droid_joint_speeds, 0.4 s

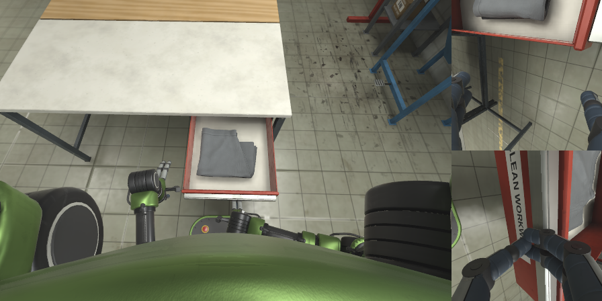R joints -73 -28 105 -3 -76 75, 232 -47 739, 68 -2 -74, 74 -1 68, 0, tips 0 -3 144, 12 5 146, -12 5 146. L joints 10 -33 125 -1 -98 -11, 318 250 832, 57 0 -82, -82 2 -57, 126, tips 0 75 145, 12 -74 147, -12 -74 146. Torso joints 673. Base. Head 0 66. Camera 89 0 1655, 41 0 -91, 0 -100 0

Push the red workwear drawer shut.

[0.58, 0.15, -0.15, -0.13, 0.11, -0.55, 1.00, 0.000, 0.000, 0.000, 0.000, 0.000, 0.000, 0.000, 0.000, 0.000, 0.00, 0.00, 0.00, 0.00, 0.00, 0.00, 0.00, 0.000, 0.000, 0.000, 0.000, 0.000, 0.000, 0.000, 0.000, 0.000, 0.000, 0.000, 0.000, 0.000, 0.00, 0.00]
